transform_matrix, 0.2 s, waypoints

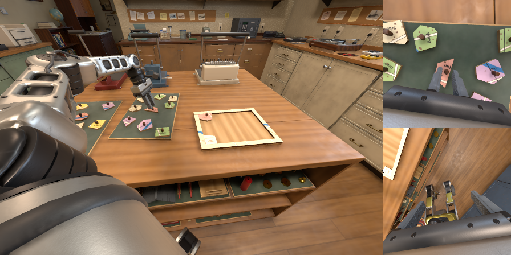R 305 -153 331, 0 0 -100, 0 -100 0, 110. L 432 579 47, 11 -24 -97, -91 -43 1, 24. Base. Head 38 41. Camera 106 52 398, 59 47 -66, 62 -78 0
right matrix: 1.000 0.000 0.000 0.305 0.000 -1.000 0.000 -0.153 0.000 0.000 -1.000 0.331; gripper: 0.110
left matrix: 0.412 -0.905 0.106 0.432 -0.873 -0.425 -0.238 0.579 0.260 0.005 -0.966 0.047; gripper: 0.024
base: 0.000 0.000 0.000
head: 0.669 0.717

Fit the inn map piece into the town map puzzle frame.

left matrix: 0.411 -0.905 0.107 0.432 -0.874 -0.425 -0.238 0.578 0.260 0.004 -0.965 0.036
